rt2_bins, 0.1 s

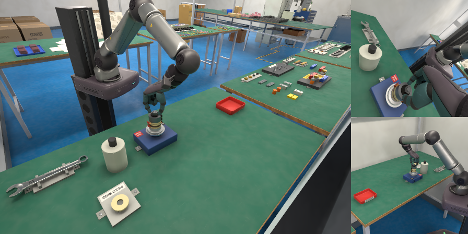R 485 -194 155, 0 0 -100, -100 -9 0, 16, tips 15 25 124, 15 69 126, 6 43 74, -10 40 66, -21 40 59. Base. Camera 810 -679 542, -35 74 -58, 89 46 4

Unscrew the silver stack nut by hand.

0 128 128 128 128 128 121 232 128 130 128 128 126 128 128 128 128 128 128 128 128 128 128 128 128 128
